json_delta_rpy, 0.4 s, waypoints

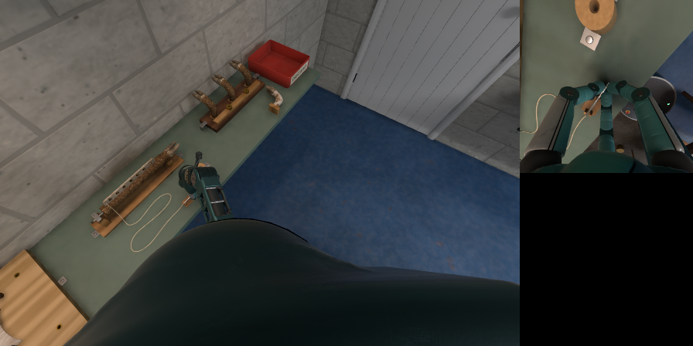R 531 119 19, 11 8 -99, -78 -61 -14, 4, tips 0 -12 154, 8 5 153, -8 4 152. Base. Head -15 61. Camera 94 -17 851, 47 -12 -87, -25 -97 0

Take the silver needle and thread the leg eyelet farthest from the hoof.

{"arm": {"position": {"x": -0.7, "y": 0.3, "z": 31.6}, "rotation": {"roll": -0.5, "pitch": 0.1, "yaw": 0.5}, "grip": 0.00, "thumb": {"thumb_x": 0.0, "thumb_y": 6.8, "thumb_z": -2.9}, "index": {"index_x": -0.5, "index_y": -0.3, "index_z": -0.6}, "middle": {"middle_x": 0.6, "middle_y": -0.3, "middle_z": -0.3}}}
